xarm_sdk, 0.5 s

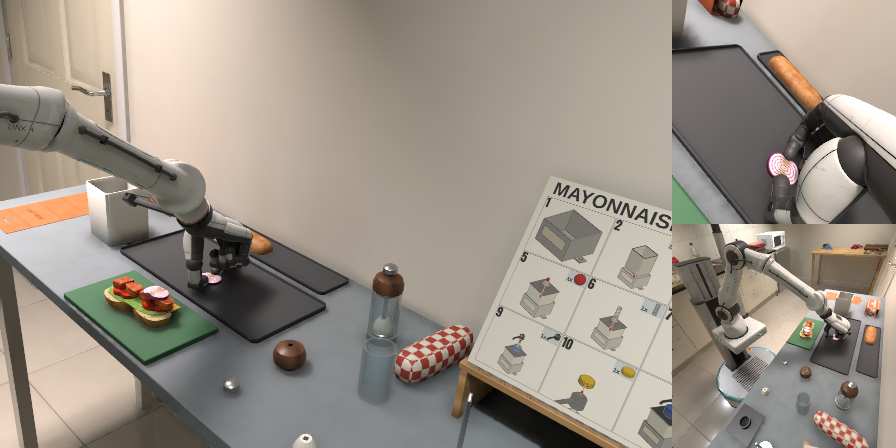R 666 298 0, 1 0 -100, 87 50 1, 11, tips 24 43 154, 25 88 155, 9 62 97, -14 59 87, -30 57 78. Base. Camera 176 -710 632, 57 72 -40, 80 -59 8
arm.set_servo_cartesian([665.8, 297.7, 0.2, 179.7, 0.3, 119.7])
arm.set_gripper_position(68)
arm.move_thumb(24.1, 43.0, 153.7)
arm.move_index(25.3, 88.3, 154.8)
arm.move_middle(8.8, 62.0, 97.4)
arm.move_ring(-13.9, 58.6, 86.6)
arm.move_little(-30.2, 56.9, 78.4)
base.move(0.0, 0.0, 0.0)

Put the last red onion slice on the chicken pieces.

arm.set_servo_cartesian([664.5, 296.7, 0.7, 180.1, 0.4, 119.7])
arm.set_gripper_position(59)
arm.move_thumb(24.2, 44.2, 154.6)
arm.move_index(25.2, 87.9, 155.7)
arm.move_middle(8.8, 62.0, 100.6)
arm.move_ring(-13.9, 58.3, 88.0)
arm.move_little(-29.4, 56.1, 80.5)
base.move(0.0, 0.1, 0.0)
